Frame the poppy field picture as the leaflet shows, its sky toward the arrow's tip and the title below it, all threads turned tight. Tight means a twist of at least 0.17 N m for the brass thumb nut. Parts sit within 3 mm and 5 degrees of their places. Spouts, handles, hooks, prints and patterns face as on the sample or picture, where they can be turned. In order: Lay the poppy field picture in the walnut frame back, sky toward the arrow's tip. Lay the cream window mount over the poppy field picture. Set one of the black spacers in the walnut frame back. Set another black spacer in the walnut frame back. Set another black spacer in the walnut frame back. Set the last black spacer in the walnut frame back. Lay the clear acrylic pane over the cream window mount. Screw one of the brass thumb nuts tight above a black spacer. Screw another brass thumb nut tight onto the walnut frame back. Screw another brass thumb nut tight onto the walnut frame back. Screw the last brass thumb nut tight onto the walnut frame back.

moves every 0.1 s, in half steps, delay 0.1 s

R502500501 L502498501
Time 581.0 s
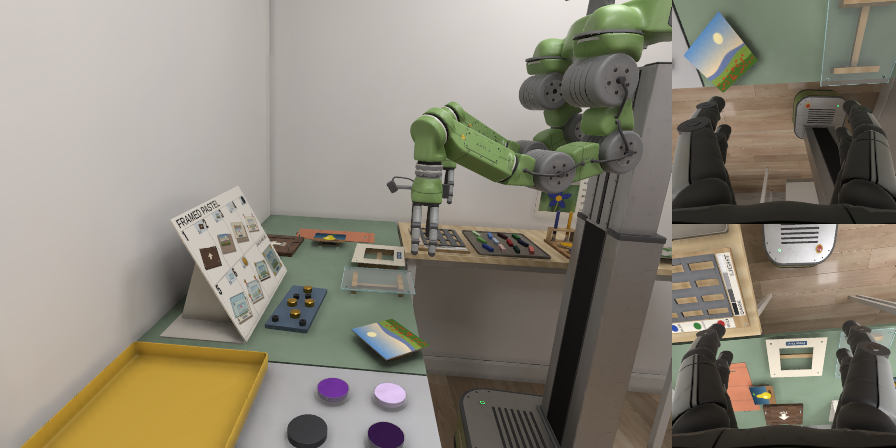C514 R589559585500600500484500401126t518426647i518574647m482574647r482426647e660525595 L552567479500600500516500599126t518574647i518426647m482426647r482574647e625526494

R500504496500498500500 L508498488500496500500
R500510486500496500500 L517498470500490500500
R497510482500494500500 L525500450500484500500
R496508483500494500500 L532500435500480500500
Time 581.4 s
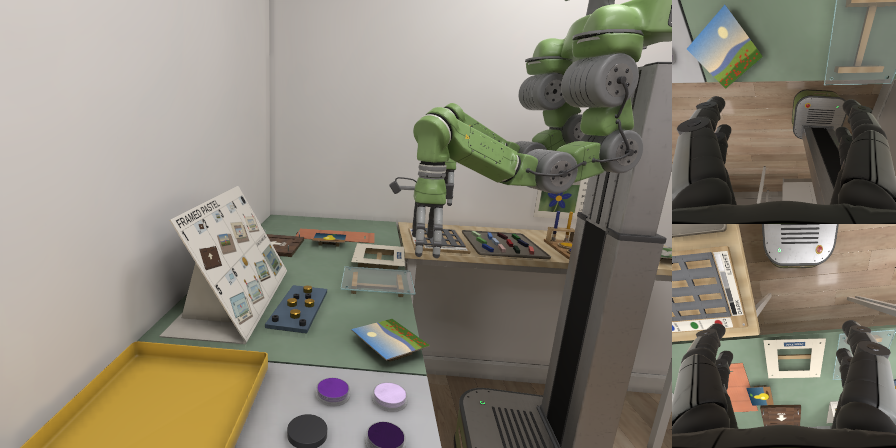C514 R588561583500600500486500401126t518426647i518574647m482574647r482426647e659526595 L554567475500600500511500599126t518574647i518426647m482426647r482574647e626526493

R499506490 L530498438500480500500
R502504494499498502500 L522498455500486500500
L513498475498492499500
R502500501 L506498490
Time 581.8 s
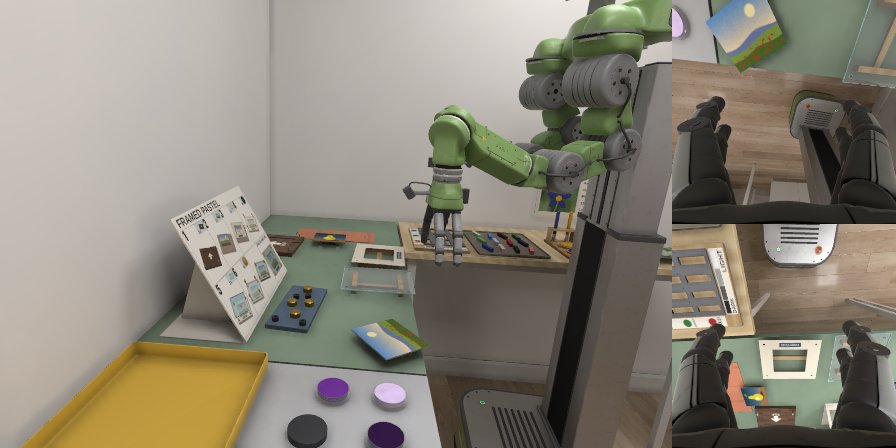C514 R588562581500600500488500401126t518426647i518574647m482574647r482426647e658527595 L559567464500600501500499600126t518574647i518426647m482426647r482574647e628525491

L504498498
L503500499499500502500
hold
hold
